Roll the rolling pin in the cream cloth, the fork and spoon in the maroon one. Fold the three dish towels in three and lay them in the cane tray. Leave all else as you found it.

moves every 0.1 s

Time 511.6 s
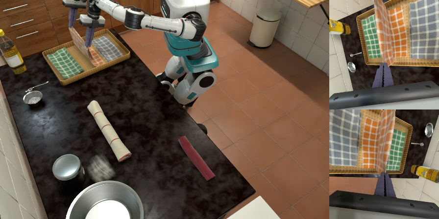C550 R358743622468592477425460447002e437690686 L391743574467592477575540553002e466676536

R488514491500500502500 L488515492
R487514491499500502500 L487514491499500502500e498507502
R488514492e497504487 L488513492e498505503
R493508495 L493508495
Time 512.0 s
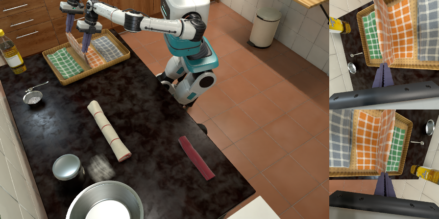C550 R353749619466591476425459448002e435693680 L386749571466591476574542552002e465680537

R498501498500500501500
hold
hold
R500500500
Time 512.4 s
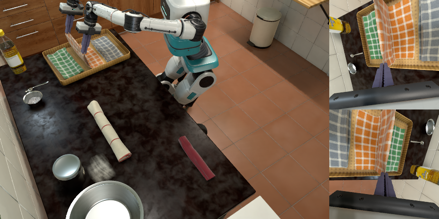C550 R352750618465591476426458448002e435693679 L385750570465591476574542552002e465680537

hold
hold
hold
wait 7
R498507500498500502500 L499506500498501501500
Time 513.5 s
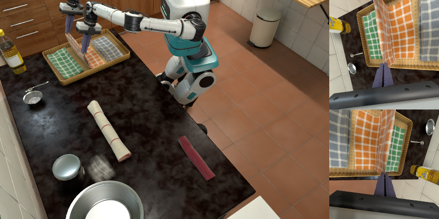C550 R352750618465590476426457448002e435693679 L385750570465590476574543552002e465680537

R497513500497501503500 L498513500497501503500
R501515503497501503500 L501515504497501504500
R506513505498500503500 L506513506498500503500
R509511508498500503500 L509511507498500502500
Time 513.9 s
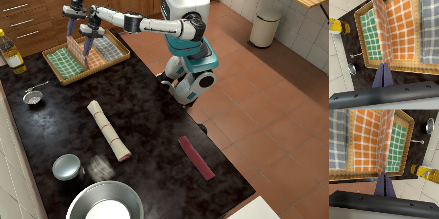C550 R353756620460588473428452450002e437696685 L387756571461588472572548550002e465682537

R510511509498500503500 L509510508498500502500
R511510508498500502500 L510510509498500503500
R511509508498500502500 L511509509498500503500
R510509508498500502500 L511509508498500502500
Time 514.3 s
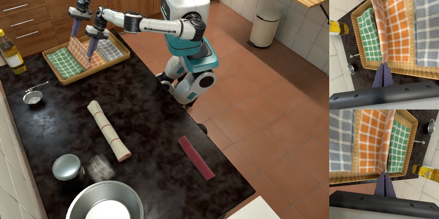C550 R358761623457585470430448452002e440698695 L391760575457585470570553548002e464682538

R509511508498500502500 L510510507498500502500
R509512507498500502500 L509512507499500502500
R509512506498500502500 L509513507499500502500
R509512507498500502500 L509513507498500502500e499501508
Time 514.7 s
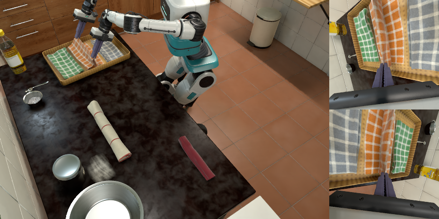C550 R361765626455583468431445453002e443701702 L395765578455583468569555547002e464684540

R508513507498500503500 L508512507498500503500
R508513507 L508511506
R509513506499500502500 L509513506499500502500
R508512506499500502500 L508513506498500502500
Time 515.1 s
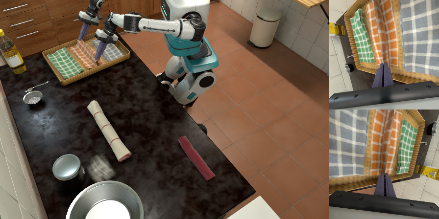C550 R365771629452581467433441454002e446703707 L398771581452581467566559546002e463685543

R508513507499500502500 L508513506
R508514506 L508513506499500501500
R508512505499500501500 L507512505499500502500
R505507503 L505508503
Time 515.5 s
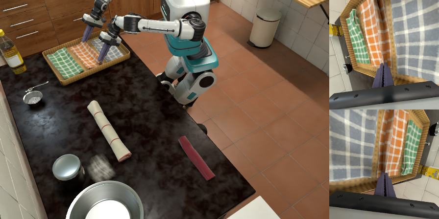C550 R369776631450579465435439455002e449706711 L402776583450579465565561545002e463688546

hold
hold
hold
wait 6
R502500501500500500517 L501499502500500499518
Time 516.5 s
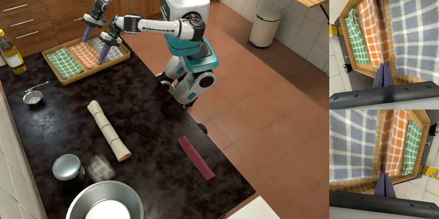C550 R369777632450579465435439455002e450706711 L402777583450579465565561545002e463689546

R503499502 L503498503
R502499502500500499500
L501500501
hold
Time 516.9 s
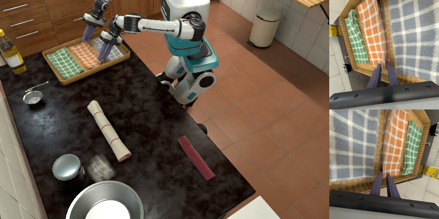C550 R370777632451580465434440455019e450706712 L403776584450579465565561545020e463688546

hold
hold
hold
R505501503504500495500 L505501503505501494500
R509501507508500490500 L509501506509501489500
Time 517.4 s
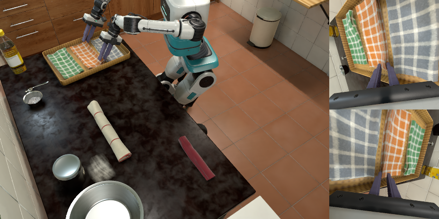C550 R371777633453582467432443454019e449705711 L404777585453582467568557546020e463688545

R510498507509499488500 L510499506509500488500
R511495507508499489500 L510496507508500489500
R509489506506500491500 L509489507506500491500
R507483505504500494500 L507483505505500494500e502490494
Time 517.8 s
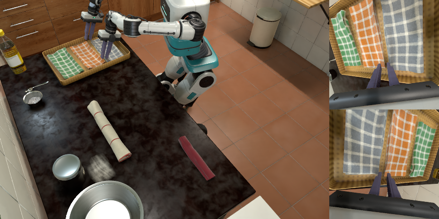C550 R375773636468592477425461447019e446701707 L409773588468592479576538552020e463688540

R505481503503500496500 L504481503503500496500
R502481502503500496500 L502481501502500497500
R501482501502500497500 L501482500502499497500
R500482501502500498500 L500482500502500497500
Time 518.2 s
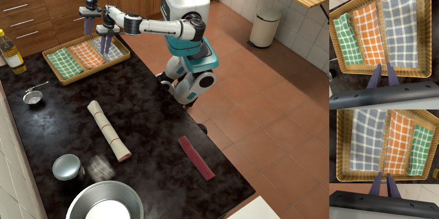C550 R376765637473594481423467446019e445697706 L410765589473595482578532554020e464684538

R500481500502500498500 L500481500501500497500
R500481500502500497500e496488492 L500481500502500498500
R500481500502500497500 L500481500502500498500e502490499
R500481500502500498500 L501481500501500498500
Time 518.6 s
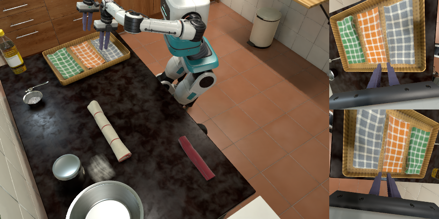C550 R376758637476596483422471445019e444693703 L410758589476596484579529554020e465681536

R500481500501501498500 L500480501501500498500
R500483500501501498500 L500483500502500497500
R500489500501500499500 L499489499
hold
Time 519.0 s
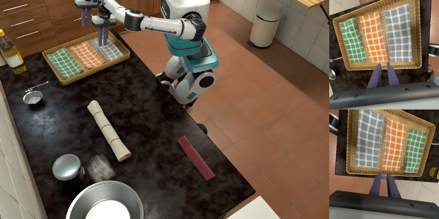C550 R376750637478596485421474445019e443689701 L410751589479597486580525555020e466678536

R500500500
hold
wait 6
B508500500
B521500500
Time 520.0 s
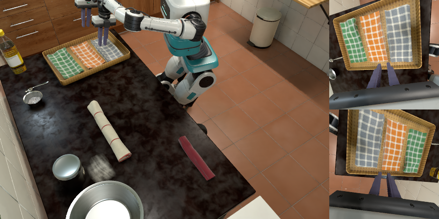C550 R376750637478596485421473445019e442689701 L409750588479597486580525555020e465678536

B530500500
B528500500
B515500500
hold
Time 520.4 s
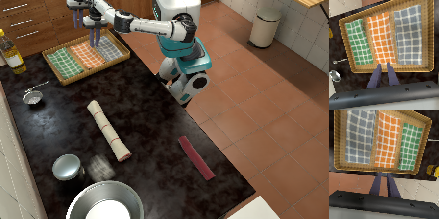C550 R364751634479597485421474445019e432689698 L398751586480597486580525555020e454678533

R502498500500500500500
hold
hold
hold
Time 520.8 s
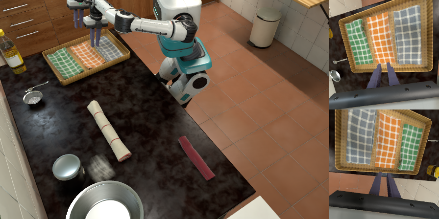C550 R365751634479597485421474445019e432689698 L399751586479597486580525555020e455678533

hold
R491509492496500506507 L493509493496500506506
R483518484492500511500 L486518486492500512500
R480521482490500513500 L484521485490500513500
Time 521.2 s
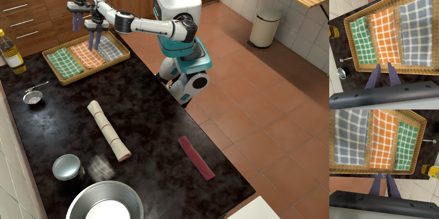C550 R361756630469592478424462447019e433692700 L395756582468592479576538552026e455678533

R480519483490500514500 L484520485490500513500
R480519483490500514500 L484519484490500514500
R480520482490500514500 L484519484490500514500
R480519482490501514500 L485519485490499514500
